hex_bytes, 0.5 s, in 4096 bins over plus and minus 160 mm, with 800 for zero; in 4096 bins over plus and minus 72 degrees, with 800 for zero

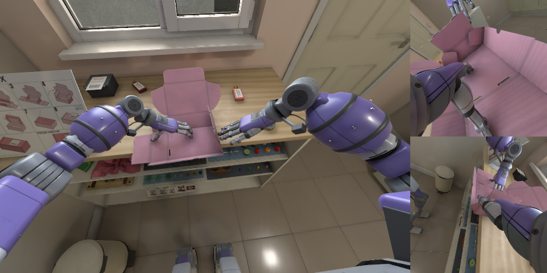R 159 436 292, 17 99 -4, -96 17 22, 30, tips 55 104 74, 27 144 97, 4 155 100, -18 145 97. L -144 533 370, 1 100 2, -99 2 -13, 96, tips 14 36 106, 21 -130 107, 4 -130 108, -13 -131 104. Base. Head -6 54. Camera 1391, 0 81 59, 100 0 0

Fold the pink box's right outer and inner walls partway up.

8188357FC8087F9805AF28008008008008008008127EF81080080080080080080080080080000080C80D7F480080080080D7F27F7800800800800800800800800
